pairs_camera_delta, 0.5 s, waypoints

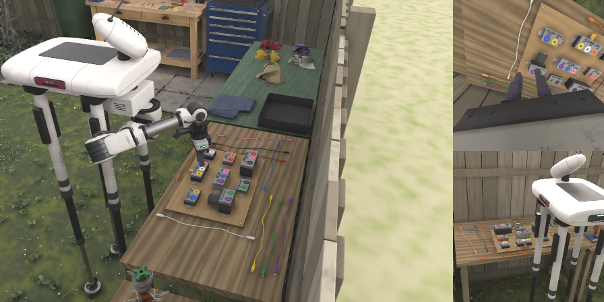R -104 40 1448, 2 81 58, -31 -55 78, 26. Base. Camera 1984, 4 -82 -57

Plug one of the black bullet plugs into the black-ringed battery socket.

position x=+46 y=-27 z=+129 rotation rx=+3.4 ry=-24.9 rz=-20.6 | base forward=+0 left=+0 turn_left=+0.0
